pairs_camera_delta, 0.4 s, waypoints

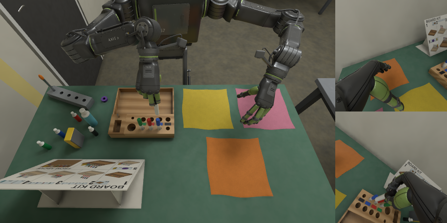R -43 -47 598, 1 53 85, -2 85 -53, 10, tips 15 34 124, 24 57 125, 6 60 125, -10 43 56, -22 42 51. L 291 -14 650, -44 43 79, 8 -85 51, 96, tips 15 12 123, 21 -106 124, 4 -106 125, -13 -107 122, -28 -104 102. Base. Camera 760, -2 -51 -86

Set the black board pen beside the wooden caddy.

R: position x=+42 y=+37 z=+29 rotation rx=-0.2 ry=+0.2 rz=-0.2 grip=-10 thumb thumb_x=+0 thumb_y=+14 thumb_z=-4 index index_x=-1 index_y=-5 index_z=-2 middle middle_x=-1 middle_y=-10 middle_z=-4 ring ring_x=+0 ring_y=+0 ring_z=+0 little little_x=+1 little_y=-1 little_z=+0 | L: position x=+0 y=+0 z=+0 rotation rx=+0.0 ry=+0.1 rz=+0.0 | base forward=+0 left=+0 turn_left=+0.0
